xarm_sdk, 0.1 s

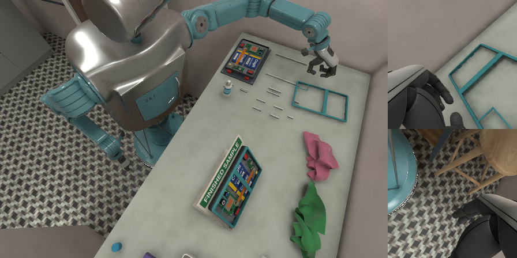R 92 -304 583, -58 -24 -78, 79 5 -61, 96, tips 15 -12 123, 21 106 124, 4 106 125. L 531 575 909, 4 0 -100, -92 -38 -3, 9, tips 17 -30 106, 18 -64 108, 6 -44 74. Base. Camera 590 -196 1544, -33 29 -90, 68 73 -2
right.set_servo_cartesian([92.0, -303.8, 582.7, -142.0, 9.2, 100.5])
right.set_gripper_position(850)
right.move_thumb(15.0, -12.0, 123.1)
right.move_index(21.2, 105.6, 124.3)
right.move_middle(4.1, 106.3, 125.3)
left.set_servo_cartesian([531.1, 574.8, 909.0, -178.1, -0.7, -67.7])
left.set_gripper_position(77)
left.move_thumb(17.4, -30.1, 106.2)
left.move_index(17.6, -64.1, 107.7)
left.move_middle(6.2, -43.5, 74.1)
base.move(0.0, 0.0, 0.0)

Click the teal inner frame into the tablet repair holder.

right.set_servo_cartesian([92.0, -303.9, 582.6, -142.0, 9.2, 100.5])
left.set_servo_cartesian([582.5, 564.5, 904.5, -176.5, 0.0, -66.5])
left.set_gripper_position(75)
left.move_thumb(17.6, -29.9, 106.6)
left.move_index(17.6, -64.2, 108.0)
left.move_middle(6.2, -43.4, 73.6)
base.move(0.1, -0.2, 0.0)
